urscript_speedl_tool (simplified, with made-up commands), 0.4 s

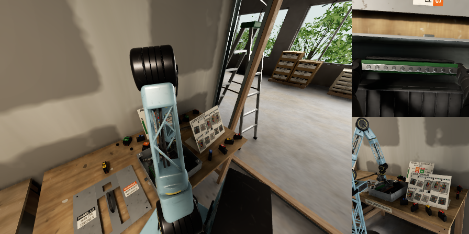R -137 769 441, -32 92 -22, -60 -1 80, 143, tips 0 -85 176, 30 126 156, 0 82 179, -30 124 158. Base. Camera 835, 0 56 83, 100 0 0

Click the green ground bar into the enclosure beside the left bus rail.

speedl(in_tool([0.010, -0.001, -0.028, 0.00, 0.00, 0.00]), a=5)
rq_move(40)
set_thumb([0.000, 0.000, 0.000])
set_index([0.000, 0.000, 0.000])
set_middle([0.000, 0.000, 0.000])
set_ring([0.000, 0.000, 0.000])
set_base([0.000, 0.000, 0.000])
